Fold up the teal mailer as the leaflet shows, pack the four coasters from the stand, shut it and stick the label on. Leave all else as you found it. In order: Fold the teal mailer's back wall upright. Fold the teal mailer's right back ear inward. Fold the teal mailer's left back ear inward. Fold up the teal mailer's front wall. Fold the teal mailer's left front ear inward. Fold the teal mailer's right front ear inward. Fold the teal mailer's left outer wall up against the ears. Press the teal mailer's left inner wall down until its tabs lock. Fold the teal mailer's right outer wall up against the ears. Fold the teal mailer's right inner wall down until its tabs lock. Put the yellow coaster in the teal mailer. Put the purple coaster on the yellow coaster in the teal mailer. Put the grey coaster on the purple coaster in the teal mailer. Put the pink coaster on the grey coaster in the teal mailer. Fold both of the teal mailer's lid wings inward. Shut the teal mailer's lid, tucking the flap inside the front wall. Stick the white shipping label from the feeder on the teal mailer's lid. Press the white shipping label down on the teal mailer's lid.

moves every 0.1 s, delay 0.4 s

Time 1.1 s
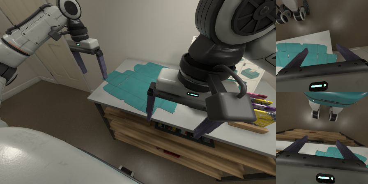C545 R528568284500600500407500538128e595531271 L444570355500600500407500538128e395535308 E523544

hold
B500500502
B500500508
B500500517
B499500526
L499500500 B499500534
R499500500 B499500541
L499500500 B499500548
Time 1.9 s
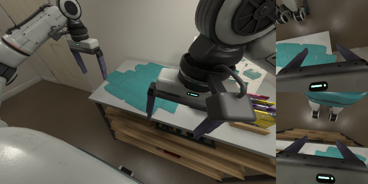C545 R528568284500600500407500538128e595531270 L444570355500600500407500538128e395535309 E523544

B498500555
L499500499 B498500562
B499500567
B499500571
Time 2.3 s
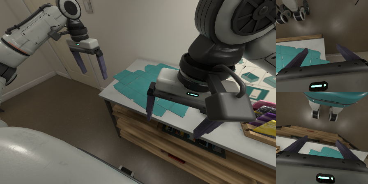C545 R528568284500600500407500538128e596531269 L444570355500600500407500538128e397535310 E523544

B498500575
B498500578
L499500500 B498500580
B498500582
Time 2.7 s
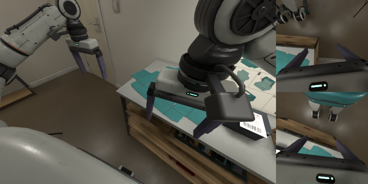C545 R528568284500600500407500538128e597531268 L444570355500600500407500538128e397535311 E523544

B498499582
B498499581
R500500500 B498500580
B498500578
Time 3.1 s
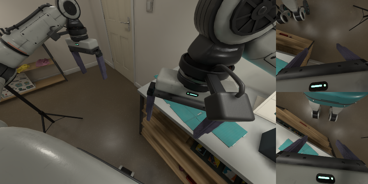C545 R528568284500600500407500538128e597531268 L444570355500600500407500538128e397535311 E523544

B498500575
B498500571
B498500566
B499500560
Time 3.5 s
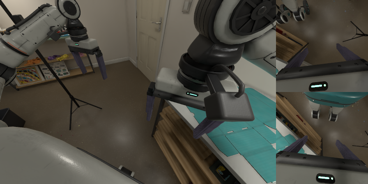C545 R528568284500600500407500538128e597531268 L444570355500600500407500538128e397535311 E523544

B499500554
L501500500 B499500548
B499500541
L501500500 B499500533
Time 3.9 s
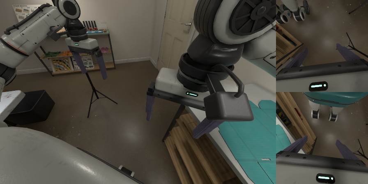C545 R528568284500600500407500538128e596531269 L444570355500600500407500538128e397535310 E523544

R501500500 B499500524
B500500516
L501500500 B500500508
B504500502
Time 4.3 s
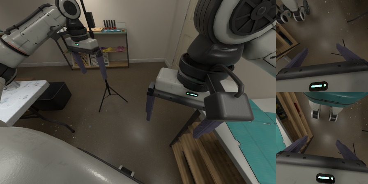C545 R528568284500600500407500538128e596531270 L444570355500600500407500538128e396535309 E523544

B513500499
B525500499
L501501502 B536500500
B546500500
